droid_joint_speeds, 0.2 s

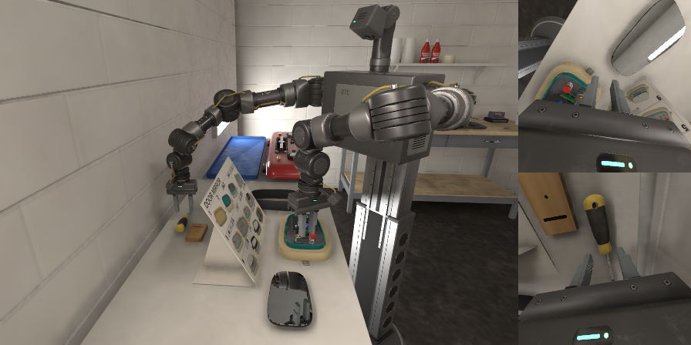R joints 85 27 -125 50 -57 19 -116, 632 -398 57, 0 0 -100, 83 -56 0, 44. L joints 96 16 -111 113 -71 -2 88, 450 120 159, 1 0 -100, 99 -12 1, 23. Torso joints 890. Base. Camera 987 677 625, -52 -78 -35, -83 55 0

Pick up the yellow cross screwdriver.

[-0.05, -0.04, -0.01, -0.08, 0.04, 0.02, -0.01, 0.60, 0.00, 0.00, 0.00, 0.00, 0.00, 0.00, 0.00, 0.80, 0.000, 0.000, 0.000, 0.00]
